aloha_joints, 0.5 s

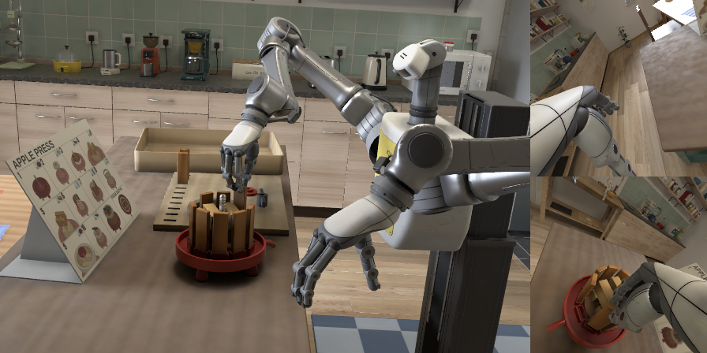R joints 119 54 -98 135 72 -41 68, 482 47 184, 1 1 -100, 60 80 1, 6, tips 17 40 134, 26 61 135, 7 62 135, -11 47 60. L joints 75 145 -74 138 94 -51 38, 342 575 212, 0 0 -100, -94 -34 0, 104, tips 9 10 133, 25 -112 135, 6 -113 135, -11 -113 131. Torso joints 576. Camera 507 1340 625, -6 -95 -31, -100 4 6
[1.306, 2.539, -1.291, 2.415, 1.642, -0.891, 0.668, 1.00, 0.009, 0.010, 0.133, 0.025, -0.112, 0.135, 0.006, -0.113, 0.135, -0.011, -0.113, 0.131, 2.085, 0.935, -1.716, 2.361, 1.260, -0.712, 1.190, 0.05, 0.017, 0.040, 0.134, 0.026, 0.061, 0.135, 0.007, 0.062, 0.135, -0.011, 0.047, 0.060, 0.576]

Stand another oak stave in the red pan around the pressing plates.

[1.305, 2.539, -1.292, 2.415, 1.640, -0.890, 0.669, 1.00, 0.009, 0.010, 0.133, 0.025, -0.112, 0.135, 0.007, -0.113, 0.135, -0.011, -0.113, 0.131, 2.045, 0.920, -1.743, 2.374, 1.162, -0.710, 1.245, 0.00, 0.017, 0.060, 0.126, 0.023, 0.050, 0.131, 0.006, 0.052, 0.130, -0.011, 0.047, 0.060, 0.576]
